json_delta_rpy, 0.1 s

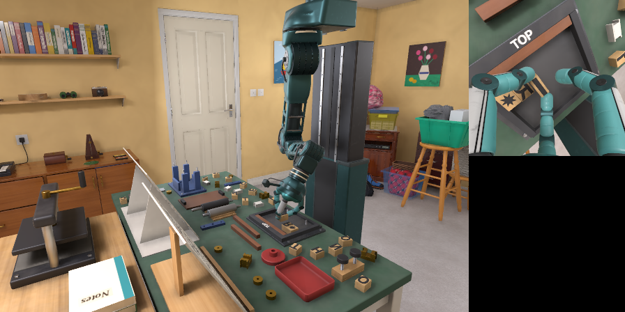R 201 61 67, 0 -44 -90, -86 -46 22, 34, tips 0 -27 152, 19 11 151, -23 13 152. Base. Camera 784 806 526, -45 -85 -26, -88 48 -3

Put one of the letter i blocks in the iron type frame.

{"arm": {"position": {"x": 1.6, "y": 0.2, "z": -3.0}, "rotation": {"roll": 0.6, "pitch": -0.4, "yaw": 0.5}, "grip": 0.12, "thumb": {"thumb_x": 0.0, "thumb_y": 2.2, "thumb_z": -0.4}, "index": {"index_x": -3.1, "index_y": -1.1, "index_z": -1.1}, "middle": {"middle_x": 2.0, "middle_y": -2.0, "middle_z": -1.0}}}
